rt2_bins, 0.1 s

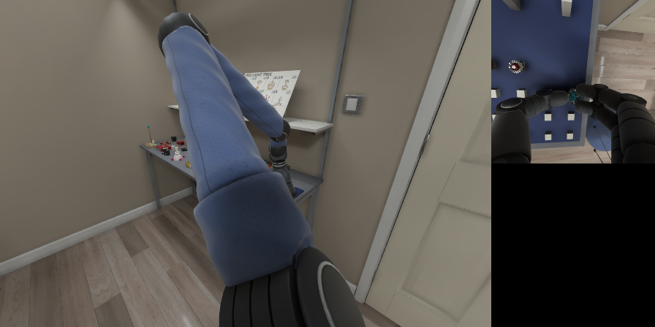R 153 -875 771, -12 -2 -99, -89 45 10, 10, tips 0 -19 159, 15 14 160, -15 14 161. Base. Head -72 22. Camera 81 -96 1282, 28 -88 -39, -95 -31 0

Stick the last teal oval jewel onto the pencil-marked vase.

0 128 128 129 128 128 128 255 128 128 128 128 128 128 128 128 128 128 128 128 128 128
